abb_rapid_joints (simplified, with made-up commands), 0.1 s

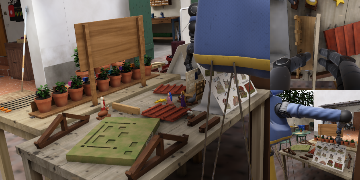R joints 61 75 -76 96 -74 -10 109, 639 -644 140, 4 0 -100, 100 0 4, 21, tips 0 -22 176, 15 21 178, -15 21 178. Torso joints 844. Base. Camera -316 941 554, 66 -71 -26, -75 -66 -9
MoveAbsJ [60.8,75.2,-76.4,96.4,-73.9,-10.0,109.1], v10, fine, tool0;
g_MoveTo 20.5;
Set_thumb [0.0,-22.2,176.5];
Set_index [15.2,20.8,177.9];
Set_middle [-15.2,20.9,177.9];
Set_torso [844.2];
Set_base [0.0,0.0,0.0];

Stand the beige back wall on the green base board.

g_MoveTo 18.2;
Set_thumb [0.0,-19.7,176.5];
Set_index [15.2,18.4,177.9];
Set_middle [-15.2,18.4,177.9];
